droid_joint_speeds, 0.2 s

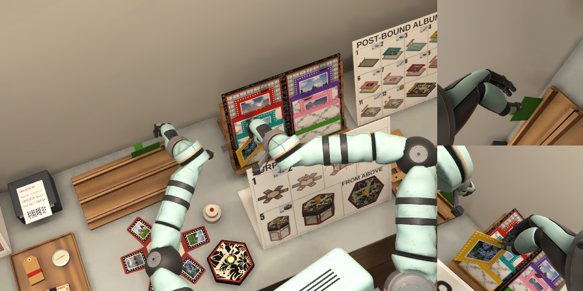R joints 111 56 -91 103 76 -73 102, 611 -96 257, 23 2 -97, 97 6 23, 0, tips 12 34 104, 18 42 102, 4 50 105. L joints 79 21 -49 51 34 -79 66, 751 125 137, 26 34 -90, -96 2 -27, 24, tips 13 -21 105, 20 -58 105, 5 -58 106. Torso joints 211. Base. Camera 11 247 1676, 39 -16 -91, -38 -93 0

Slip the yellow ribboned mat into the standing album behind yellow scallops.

[0.02, -0.05, -0.15, -0.15, 0.13, -0.47, 0.56, 1.00, 0.000, 0.000, 0.000, 0.000, 0.000, 0.000, 0.000, 0.000, 0.000, 0.04, -0.12, -0.08, -0.38, -0.17, 0.27, 0.02, 0.70, 0.000, 0.000, 0.000, 0.000, 0.000, 0.000, 0.000, 0.000, 0.000, 0.000, 0.000, 0.000, 0.00]
